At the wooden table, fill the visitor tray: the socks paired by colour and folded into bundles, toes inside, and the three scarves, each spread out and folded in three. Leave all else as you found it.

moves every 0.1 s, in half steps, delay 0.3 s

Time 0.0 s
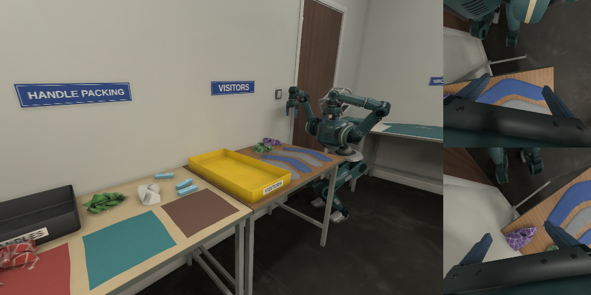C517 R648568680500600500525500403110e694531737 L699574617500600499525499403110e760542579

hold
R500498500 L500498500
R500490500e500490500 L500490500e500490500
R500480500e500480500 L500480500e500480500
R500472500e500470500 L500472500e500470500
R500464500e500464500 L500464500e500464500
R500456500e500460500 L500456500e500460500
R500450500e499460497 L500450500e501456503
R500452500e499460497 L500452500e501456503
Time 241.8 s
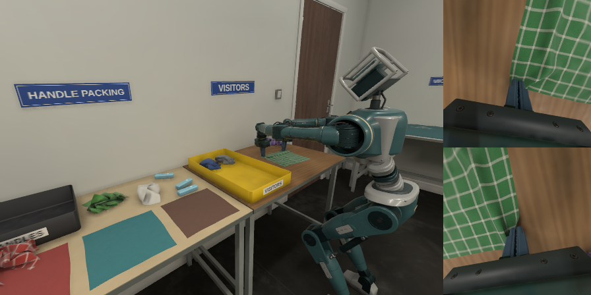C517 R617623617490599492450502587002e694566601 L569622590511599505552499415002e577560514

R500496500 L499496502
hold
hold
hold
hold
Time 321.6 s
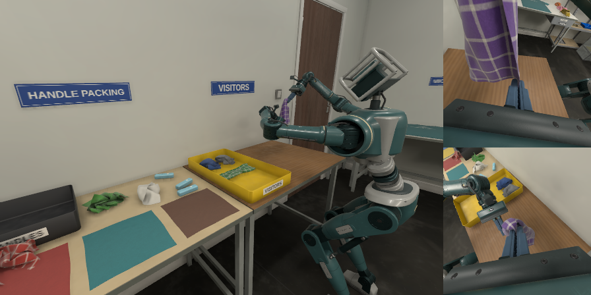C517 R613530604435574486478500598003e706536603 L604572584573557538547500412002e560552490

R537522470500478497500 L480466460493492512500
R534522471502480497500e528512506 L482466461493494512500e494462465
R534520471502482497500 L486466462493494512500
R534520471501484496500 L490468463494494511500
R530520473501484496500 L493468462493494510500
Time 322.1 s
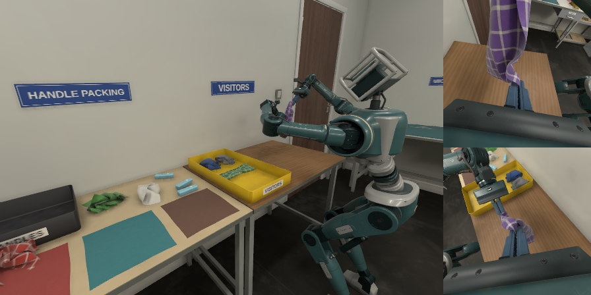C517 R621536598440576475462500593003e713542605 L600564575564566539552500415002e557543481

R529518472502484497500 L496466462493494510500
R529518472504486495500 L500466460493494510500
R529518472502486494500 L501466458493494510500
R528516473501486496500 L504468458493494510500
R528516473502488497500 L506468459493494510500
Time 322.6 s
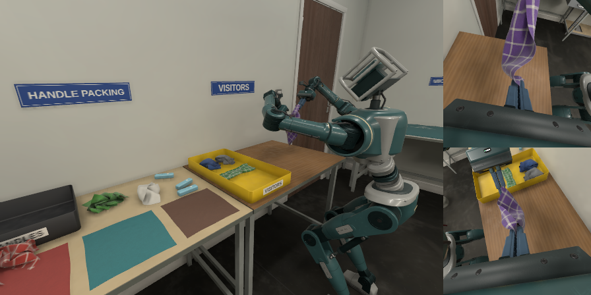C517 R631541589447579468448499585003e718545606 L598553563554575538558500418002e557535473

R525514474502488497500 L507470460494496508500
R515508484 L505480476496498505500
L502494491
hold
hold
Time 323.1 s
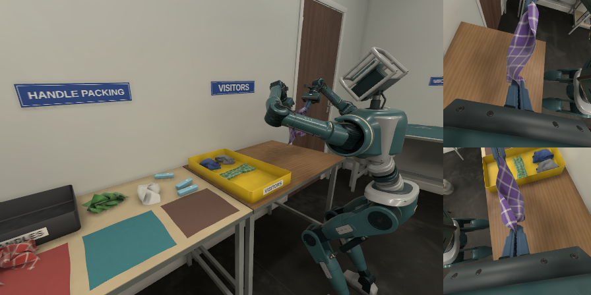C517 R637545582453581464439500579003e722547606 L600545553547581536561500421002e558530467

hold
hold
hold
hold
hold
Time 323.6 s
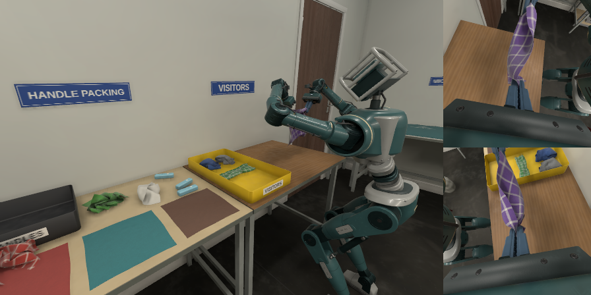C517 R638545582453581464439500579003e722547606 L600545553547581536561500421002e558530467

hold
hold
hold
hold
hold
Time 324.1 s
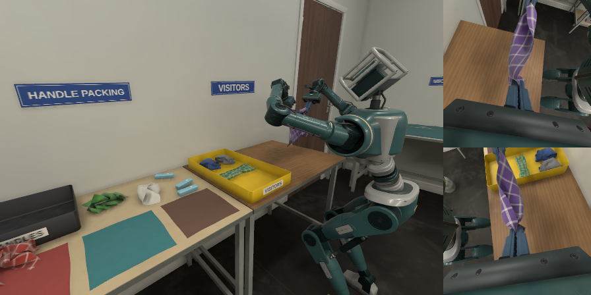C517 R637545583453581464439500579003e722547606 L600545553547581536561500421002e558530467

hold
hold
hold
hold
hold
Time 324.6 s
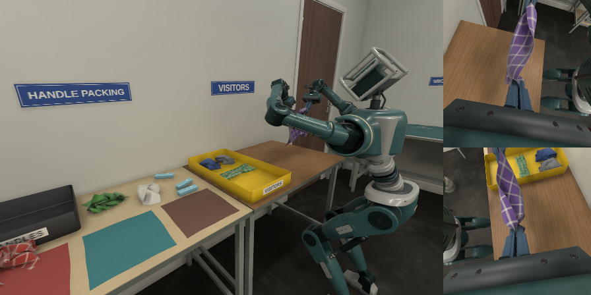C517 R637545582453581464439500579003e722547606 L600545553547581536561500421002e558530467

hold
hold
hold
hold
hold
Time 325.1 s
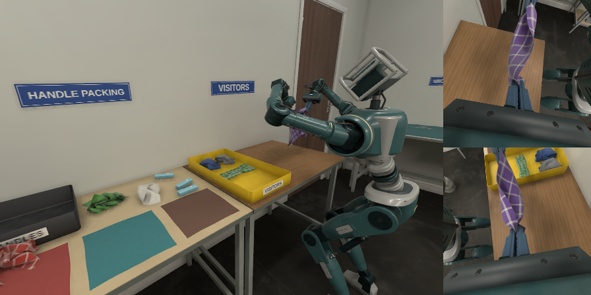C517 R637545583453581464439500579003e722547606 L600545553547581536561500421002e558530467

hold
hold
hold
hold
hold
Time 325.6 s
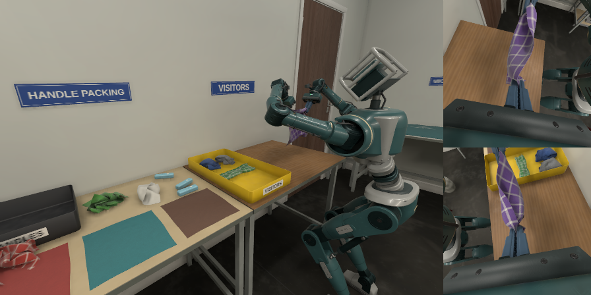C517 R637545583453581464439500579003e722547606 L600545553547581536561500421002e558530467

hold
hold
hold
hold
hold
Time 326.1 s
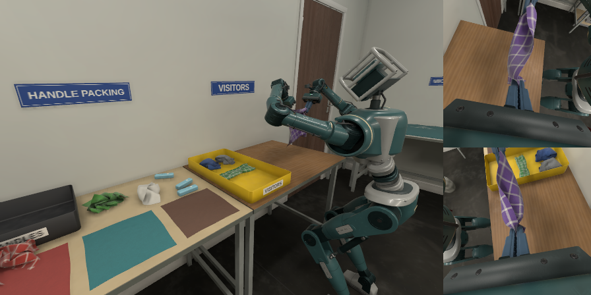C517 R637545583453581464439500579003e722547606 L600545553547581536561500421002e558530467

hold
hold
hold
hold
R517504480501500498500 L513504480499500502500
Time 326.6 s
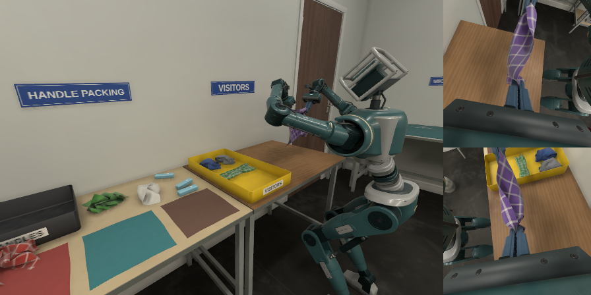C517 R637545583453581464439500579003e722547606 L600545553547581536561500421002e558530467

R535508464 L525506456e498496466
R542508457501500498500 L530506447
R542508457 L530508447499500502500
R540510457 L528508449
R541510456501500498500 L528508449499500502500
R541508458 L528508449499500502500
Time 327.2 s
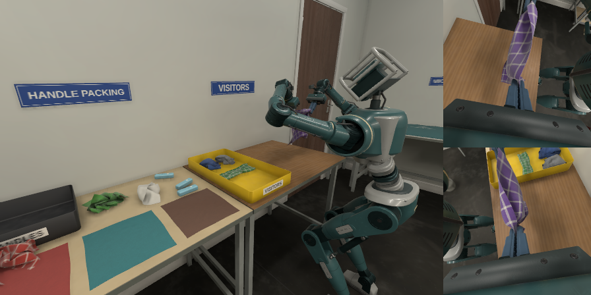C517 R645547575454581465439500579003e729548606 L605546544546581536561500421002e557530459

R541508458500498497500 L528508449499500502500
R541510458 L528508449497500500500
R537510460501500498500 L526508452497500500500e504500468
R524506475501500498500 L516504469
hold
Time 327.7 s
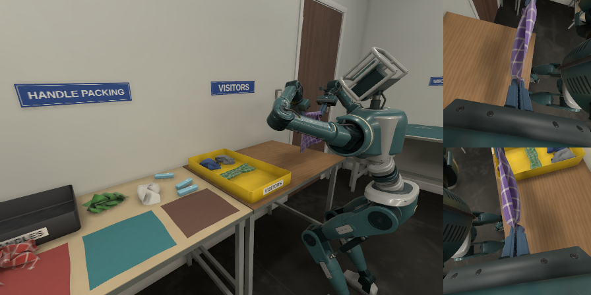C517 R657550562455582465439500579003e737549605 L615549529544583535561500421002e557532450

hold
hold
hold
hold
hold
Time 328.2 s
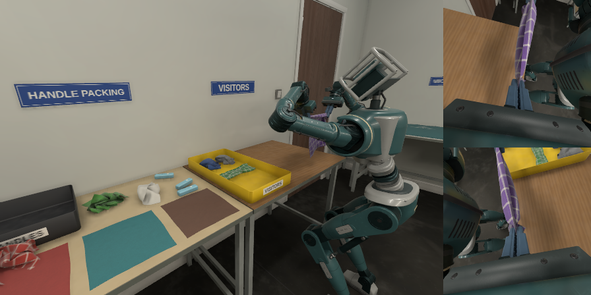C517 R660550559456583466439500579003e739549604 L617549525544583534561500421002e558531447

hold
hold
hold
hold
hold
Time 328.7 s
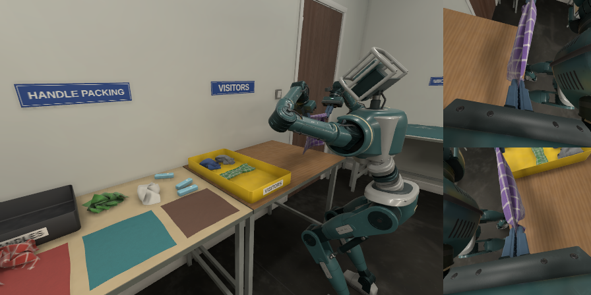C517 R660550559456583466439500579003e739549604 L617549525544583534561500421002e558531447

hold
hold
hold
hold
hold
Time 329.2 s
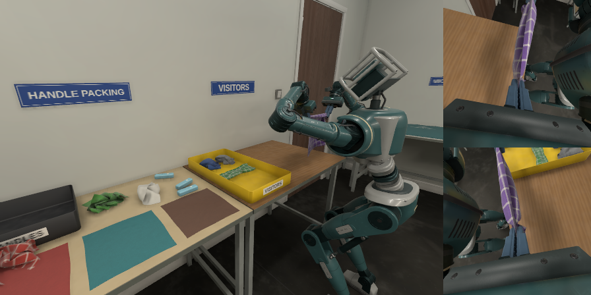C517 R660550559456583466439500579003e739549604 L617549525544583534561500421002e558531447

R502522497501500498500 L501522496499500502500
R505544494502500497500 L503546492498500503500
R505552496504500495500e522516497 L505552494498500503500
R503550500 L501548498498500503500
R498546503502500497500 L498544503499500504500
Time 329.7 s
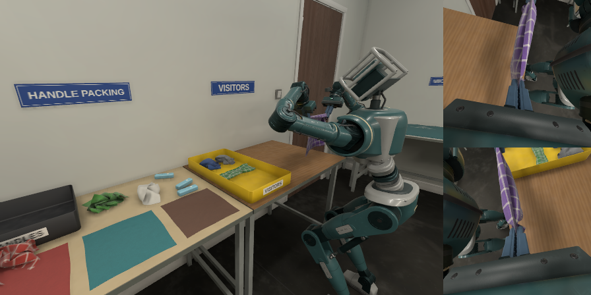C517 R660554558456583466439500579003e740551604 L617553525544583534561500421002e557533446

R492544511504502498500 L493542510499498504500
R486540519506502499500 L486542519499498504500
R482538527505502496500 L481540526498498506500
R476538532505502496500 L476538532500498507500
R475538534506502499500 L475536534501498506500
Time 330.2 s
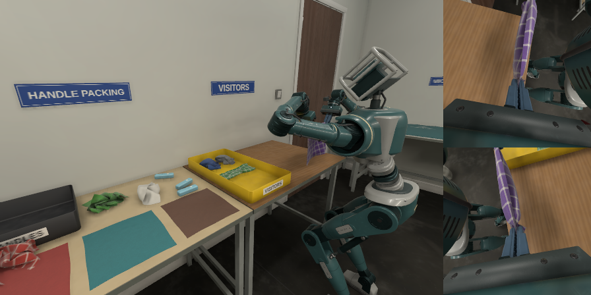C517 R660567560458586469439499579003e743555604 L616566526540586532562501421002e556537447

R475538534506502499500 L475536534501498506500e498502516
R475536534506502499500 L475536534501498506500
R475536534506502499500 L476536535502498507500
R476538532506502499500 L479536532502498507500
R477538530507502500500 L477536530501496506500
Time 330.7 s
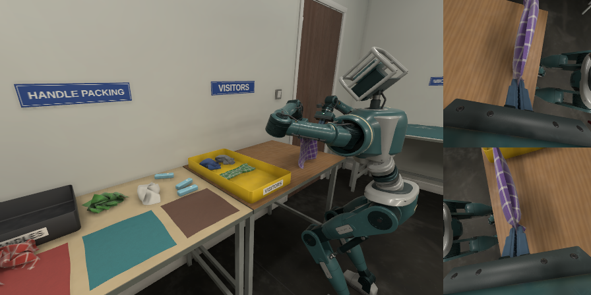C517 R653577568460588474440497580003e740560604 L609577534535588532563504422002e555538452

R477536530507502500500 L476536532502496504500
R476536532506504499500 L476538532502498504500
R473538532506504499500 L478536533502498507500
R473538532507502500500 L476536535502498507500
R475536534 L476536535502498504500
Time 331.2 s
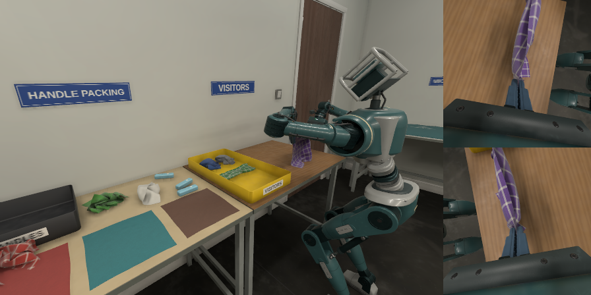C517 R646589578460589480442492581003e737564604 L602588544529589534564508424002e555541458

R475534534504502501500e492506501 L475536534502496504500
R475536534506502499500 L475536534501498506500
R475536534506502499500 L476536535502498507500
R475538534506502499500 L475536536501498506500
R475538534506502499500 L474536535501498506500e504506531
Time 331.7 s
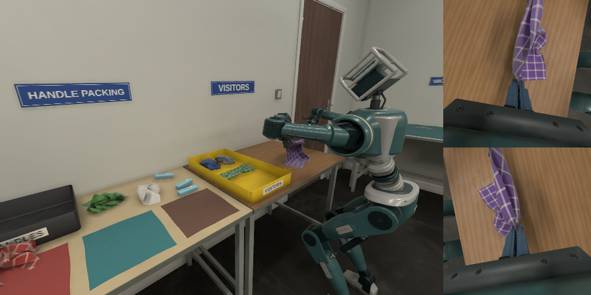C517 R639598586460590485443488582003e732567605 L596597552524590535565511425002e554545465

R474536535506502499500 L475538534501498506500e504506528
R474538535505502496500 L475536536499498504500
R474536535505500496500 L474536538499500504500
R472534537504500498500 L473534540499500504500
R470532540504502498500 L470532540499498504500
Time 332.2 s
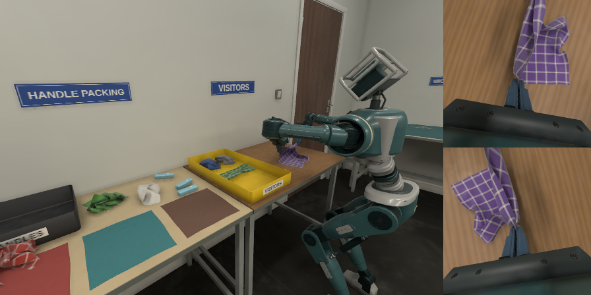C517 R632609596461592490444485582003e726571605 L588608561519592535565515426002e555548474

R468528543504502498500 L469530542499498504500
R465526546504500498500 L468526546499500504500
R463524550504500498500 L464524551499500504500
R464520548504500498500 L464522551499500504500
R478512529502500497500 L477512530
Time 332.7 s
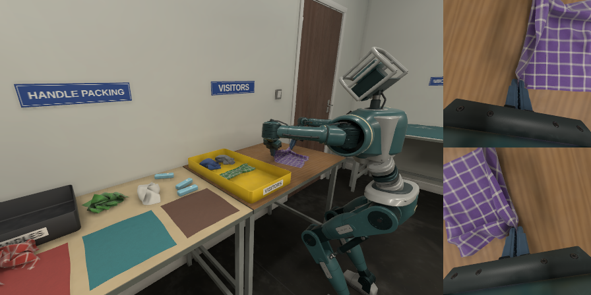C517 R623618608464593493444484581003e716573604 L579617574515593533565516425002e558552484

R493504510 L493502510
hold
hold
R500500500502500501507 L500500500500500500510
L500500500500500500507
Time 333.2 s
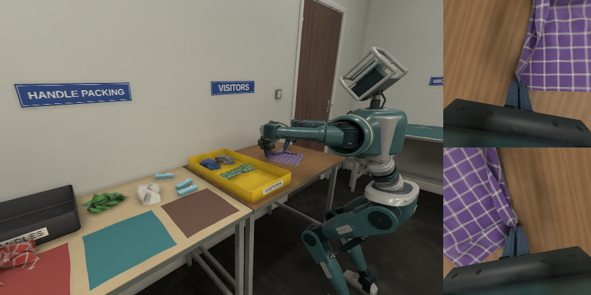C517 R617621614466594495444484581003e710573603 L574620580514594533564517425002e560555490

hold
R500500500500500500497
hold
R500498500500500500504
hold
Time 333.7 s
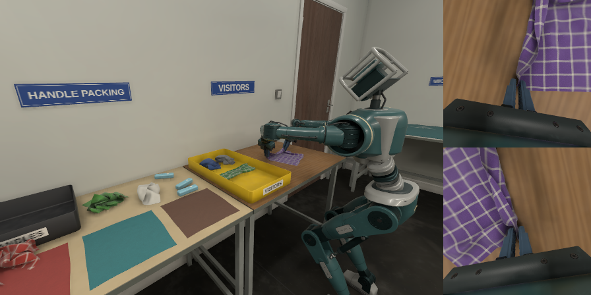C517 R617621614465594495444483581005e710573603 L574620580514594533564517425008e560554490

hold
R500500500500500500507 L500500500500500500507
L499500502
R499500502500500500503 L499500502500500500506
R498500503 L498500503
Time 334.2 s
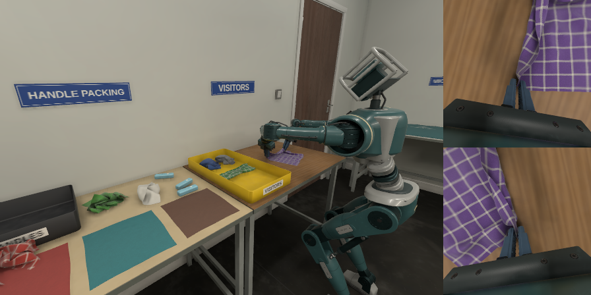C517 R617621614465594495444483581012e710573603 L574620580514594533564517425008e560554490

R495500504 L496500505
R488500513502502501500 L492500507
R479500524505504504500 L490502510502498501500
R469500534508504506500 L484502515503498502500
R464500541511504508503 L480502517505498504503
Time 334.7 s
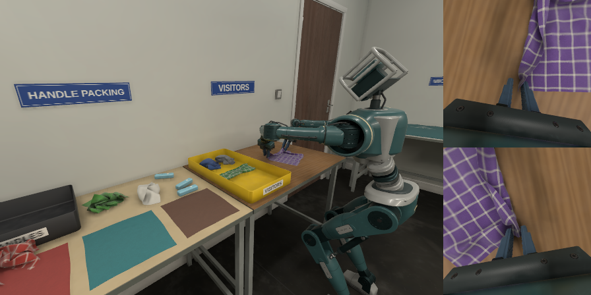C517 R617621615465594496444483581018e708573603 L573620581514594533564517425018e561555491

R463498542511504508500 L481500518505498504500
R466500542511504508504 L481498518505498504500
R466500542511504508500 L480496517505498504500
R466500539510504507500 L481498516505498504500
R473500532508504506500 L484496511
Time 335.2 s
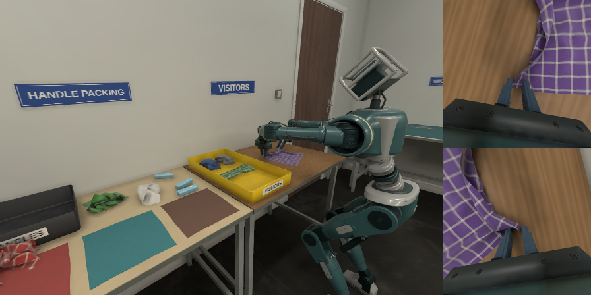C517 R607621627459591506449472581022e701573601 L568621586510593536565521427021e562556493

R482500524506502505500 L488494506502500501500
R491490516 L490486503502500501503
R496478509502500501503 L492478497
R500464507 L492468494
R504454508 L492460494e498474493
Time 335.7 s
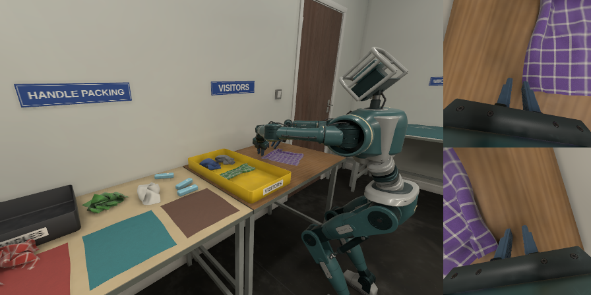C517 R601621634455588512452465580022e695572599 L564619588508592538565524428022e562556494

R508452509 L490458493
R510452507 L490458493
R512458504498500499500 L493462492499500502503
R514462501497500498503 L497466490497500500500
R519466494496498495500 L500468487496500499500
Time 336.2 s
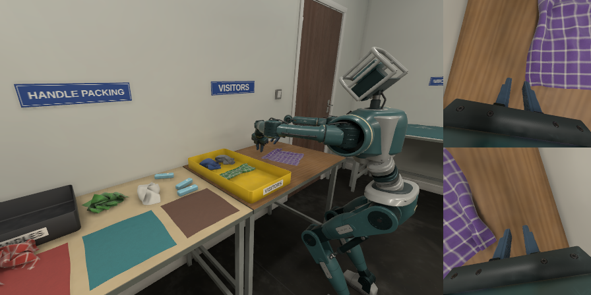C517 R602609637454588512452464580025e695566601 L561608587508592539565525429024e561550491

R524466491496498495500 L502468484496502499500
R531468486493498492500 L506468479493502500500
R536468479493496490500 L508468476493502500500
R539468474494496488500 L512470474491502498500
R543472472492496487500 L513470472490502500500
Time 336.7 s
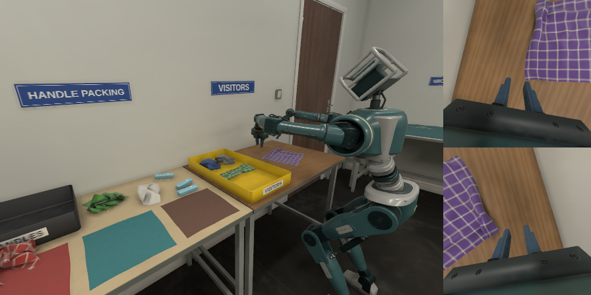C517 R607600635457590509450468581028e699562603 L561600583508593536565522427027e560545489

R547472470490496487500 L514470471490502500500
R546476469490496487500 L514472471490504500500
R527484480494498491500 L509484482493502500500
R508494493
hold
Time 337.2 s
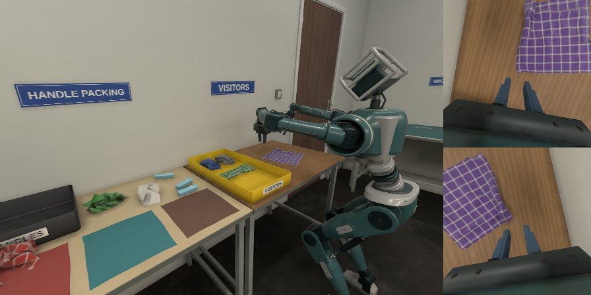C517 R618592628468595501444480581028e706557605 L565591576510596528564516425027e560540486

R500502500
R502502497498498499500 L505502496
R514510481496492495500 L532508481496496499500
R528518463497488490500 L561516466493490500500
R534522455497486490500 L573522460493488500500
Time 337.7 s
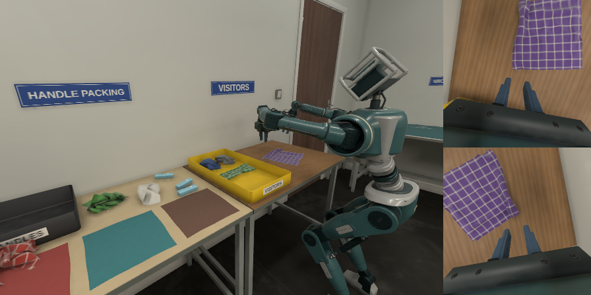C517 R621590626471596499443483581028e706557605 L566590574510596526563514424027e560540486

R532524454497486490500 L570524460493488500503e498490489
R532526457496486489500 L566526462491490498500e502486497
R531528458497486490500 L564528465491490498500e504494505
R530528460499488492500 L561530468493490500500
R527530460498488493500 L558530469493492500500
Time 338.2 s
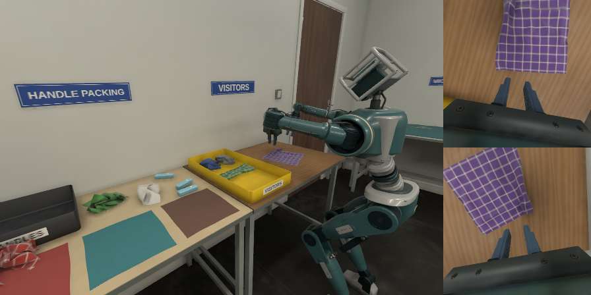C517 R628596616479598494433490574028e712560606 L583595566508597521570509429030e559538483

R528532463499488494500 L556530472493492500500
R526534465499490494500 L552532474494490498500
R525534466500490497500 L548536476494490498500
R524536468500490497500 L547538478494492498500
R523540470501492496500 L544538481496494499500
